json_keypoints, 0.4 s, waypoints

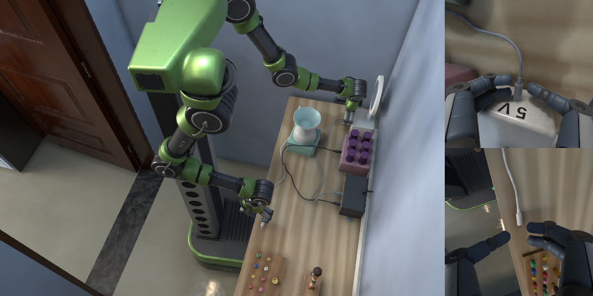R 194 -227 879, 24 -5 -97, 95 -19 24, 24, tips 0 -21 129, 12 20 130, -12 20 131. L 543 317 848, -6 -25 -97, 11 96 -25, 21, tips 0 20 130, 12 -18 130, -12 -18 131. Base. Camera 282 -830 2318, -17 53 -83, 98 16 -10
{"right": {"points": [165.6, -221.3, 995.6, 173.1, -222.8, 873.9, 214.7, -230.9, 884.4], "thumb": [0.0, -21.1, 129.4], "index": [11.5, 19.7, 130.5], "middle": [-11.5, 19.7, 130.7]}, "left": {"points": [550.2, 346.4, 963.6, 545.0, 336.3, 842.4, 540.6, 297.0, 852.8], "thumb": [0.0, 20.3, 130.4], "index": [11.5, -17.7, 130.4], "middle": [-11.5, -17.6, 130.6]}, "base": [0.0, 0.0, 0.000]}

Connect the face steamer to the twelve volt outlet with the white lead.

{"right": {"points": [165.4, -221.3, 995.7, 172.9, -222.8, 873.9, 214.7, -231.0, 884.5], "thumb": [0.0, -20.9, 129.3], "index": [11.5, 20.1, 130.7], "middle": [-11.5, 20.3, 130.7]}, "left": {"points": [446.8, 378.6, 1038.0, 447.2, 366.5, 917.1, 458.8, 330.9, 926.9], "thumb": [0.0, 18.8, 130.0], "index": [11.5, -17.8, 130.2], "middle": [-11.5, -16.9, 130.7]}, "base": [-0.4, 0.1, 0.001]}
